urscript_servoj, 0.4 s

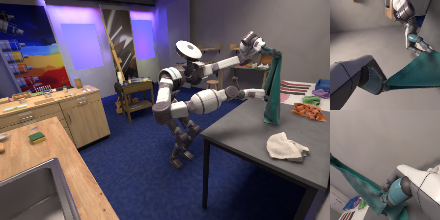R joints 111 49 -73 115 51 -24 112, 777 39 1042, 3 96 -26, 100 -2 3, 0, tips 21 45 154, 30 65 156, 4 60 155. L joints 144 53 -72 115 66 -57 -24, 787 132 1273, 89 17 -43, -23 97 -8, 0, tips 21 -48 154, 25 -66 155, 6 -62 155. Torso joints 280. Base. Camera 1107 -1068 1407, -72 57 -41, 65 76 -8
servoj([1.9394, 0.8602, -1.2678, 2.0025, 0.8875, -0.4228, 1.9559]) # right
rq_move(255) # right
set_thumb([0.021, 0.045, 0.154]) # right
set_index([0.030, 0.065, 0.156]) # right
set_middle([0.004, 0.060, 0.155]) # right
servoj([2.5060, 0.9216, -1.2642, 2.0072, 1.1479, -0.9902, -0.4223]) # left
rq_move(255) # left
set_thumb([0.021, -0.048, 0.154]) # left
set_index([0.025, -0.066, 0.155]) # left
set_middle([0.006, -0.062, 0.155]) # left
set_torso([0.280])
set_base([0.000, 0.000, 0.0000])

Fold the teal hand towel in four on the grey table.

servoj([2.0385, 0.9176, -1.3030, 2.0560, 0.9304, -0.5168, 1.9160]) # right
set_thumb([0.025, 0.079, 0.140]) # right
set_index([0.029, 0.042, 0.146]) # right
set_middle([0.006, 0.051, 0.149]) # right
servoj([2.5075, 0.9190, -1.2452, 2.0386, 1.0734, -1.0754, -0.2039]) # left
rq_move(254) # left
set_thumb([0.026, -0.083, 0.139]) # left
set_index([0.029, -0.044, 0.145]) # left
set_middle([0.007, -0.051, 0.149]) # left
set_torso([0.279])
